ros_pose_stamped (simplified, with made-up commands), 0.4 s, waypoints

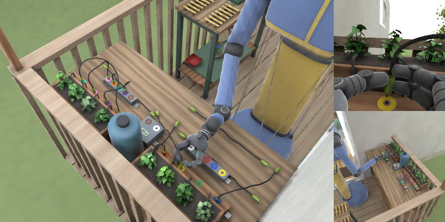R 906 -36 935, 99 11 -1, 11 -99 -2, 5, tips 0 -13 156, 15 13 159, -15 16 160. Base. Camera 1377 342 2195, -41 -41 -81, -70 71 0
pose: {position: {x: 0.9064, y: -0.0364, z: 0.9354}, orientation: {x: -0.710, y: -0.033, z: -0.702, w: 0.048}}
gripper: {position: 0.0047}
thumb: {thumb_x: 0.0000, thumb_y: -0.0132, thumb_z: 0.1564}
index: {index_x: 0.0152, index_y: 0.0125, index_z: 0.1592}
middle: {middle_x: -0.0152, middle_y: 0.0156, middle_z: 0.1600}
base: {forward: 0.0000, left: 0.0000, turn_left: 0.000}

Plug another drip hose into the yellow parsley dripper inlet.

pose: {position: {x: 0.9114, y: -0.0354, z: 0.9344}, orientation: {x: -0.712, y: -0.031, z: -0.700, w: 0.044}}
gripper: {position: 0.0000}
thumb: {thumb_x: 0.0000, thumb_y: 0.0062, thumb_z: 0.1439}
index: {index_x: 0.0152, index_y: -0.0043, index_z: 0.1489}
middle: {middle_x: -0.0152, middle_y: -0.0048, middle_z: 0.1488}
base: {forward: 0.0000, left: 0.0001, turn_left: 0.001}
